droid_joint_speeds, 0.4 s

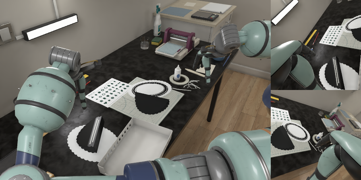R joints 112 21 -81 108 -103 98 -95, 493 1 300, 0 0 -100, 100 0 0, 96, tips 15 -12 123, 21 106 124, 4 106 125, -13 107 122. L joints 27 97 3 111 93 -84 29, 429 473 304, -4 -6 -100, -99 -13 5, 96, tips 15 12 123, 21 -106 124, 4 -106 125, -13 -107 122. Torso joints 278. Camera -210 395 773, 80 -14 -59, -18 -98 -1

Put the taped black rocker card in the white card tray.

[0.00, -0.01, 0.00, -0.01, 0.00, 0.00, -0.01, 0.00, 0.000, 0.000, 0.000, 0.000, 0.000, 0.000, 0.000, 0.000, 0.000, 0.000, 0.000, 0.000, 0.18, 0.09, -0.61, -0.04, -0.09, 0.15, 0.52, 0.00, 0.000, 0.000, 0.000, 0.000, 0.000, 0.000, 0.000, 0.000, 0.000, 0.000, 0.000, 0.000, -0.002]
